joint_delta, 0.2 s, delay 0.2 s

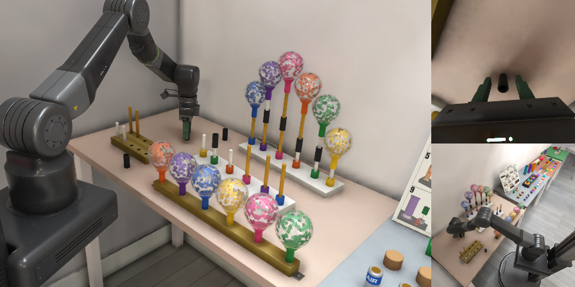R joints -3 71 52 0 57 73, 729 -26 27, 0 0 -100, 94 34 0, 50. Torso joints 458. Base. Camera -518 -669 661, 83 35 -43, 41 -91 4

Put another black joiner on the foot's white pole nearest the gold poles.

R500500499500501500460 B500500500
